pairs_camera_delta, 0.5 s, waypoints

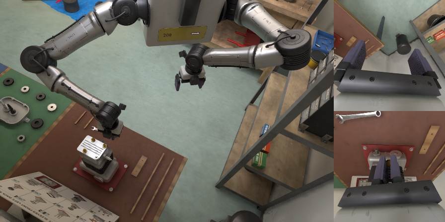R -242 105 1096, -11 54 83, 97 26 -4, 9. L 95 -115 1095, -12 53 84, 97 -12 21, 94. Base. Camera 1164, 12 -53 -84

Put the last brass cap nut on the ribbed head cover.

R: position x=+6 y=-36 z=-98 rotation rx=+3.9 ry=-17.2 rz=-26.8 grip=-9 | L: position x=+0 y=+0 z=+0 | base forward=+0 left=+0 turn_left=+0.0
